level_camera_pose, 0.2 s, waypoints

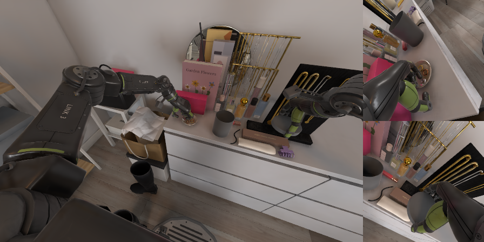R 364 344 316, 0 100 0, 32 0 95, 82, tips 15 -1 125, 21 96 126, 3 97 125, -13 91 122, -27 91 109. L 3 510 512, -4 99 11, -98 -6 20, 21, tips 17 -22 106, 17 -72 107, 6 -44 73, -10 -40 65, -21 -39 58. Camera 518, 0 72 70, 100 0 0
R591586329500600500532500595082t500500500i500500500m500500500r500500500l500500500 L501628378496599511402494520021t500500500i500500500m500500500r500500500l500500500

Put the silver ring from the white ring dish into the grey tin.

R591586329500600500532500595067t500547494i499473500m501484500r501493500l500502500 L501628378497599511402495520019t500498500i500502500m500500501r500500501l500500501
